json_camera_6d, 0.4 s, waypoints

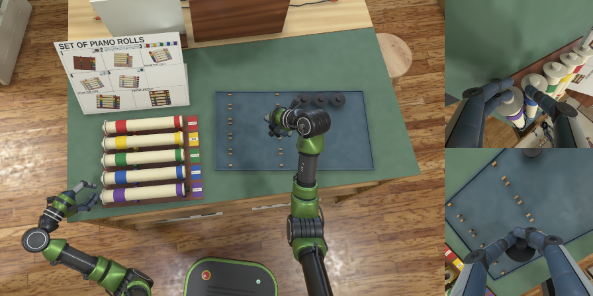R 192 -75 1140, -1 13 99, 87 49 -6, 4, tips 0 -12 144, 12 0 143, -12 20 147. L -457 156 1152, 46 -25 85, 9 -94 -32, 18, tips 0 18 145, 12 -17 146, -12 -17 146. Base. Camera 1194, 0 -30 -95
{"right": {"position": [0.192, -0.075, 1.140], "rotation": [0.491, -0.864, 0.114, 0.871, 0.488, -0.057], "gripper": 0.004, "thumb": [0.000, -0.012, 0.144], "index": [0.012, 0.000, 0.143], "middle": [-0.012, 0.020, 0.147]}, "left": {"position": [-0.457, 0.156, 1.152], "rotation": [-0.884, -0.226, 0.408, 0.094, -0.943, -0.320], "gripper": 0.018, "thumb": [0.000, 0.018, 0.145], "index": [0.012, -0.017, 0.146], "middle": [-0.012, -0.017, 0.146]}, "base": [0.000, 0.000, 0.000]}

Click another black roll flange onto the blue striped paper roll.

{"right": {"position": [0.059, -0.017, 1.127], "rotation": [0.759, -0.459, 0.462, 0.604, 0.761, -0.237], "gripper": 0.000, "thumb": [0.000, -0.004, 0.141], "index": [0.012, -0.001, 0.143], "middle": [-0.012, 0.006, 0.142]}, "left": {"position": [-0.470, 0.142, 1.157], "rotation": [-0.884, -0.227, 0.408, 0.093, -0.943, -0.321], "gripper": 0.018, "thumb": [0.000, 0.018, 0.145], "index": [0.012, -0.017, 0.146], "middle": [-0.012, -0.017, 0.147]}, "base": [0.000, 0.000, 0.000]}
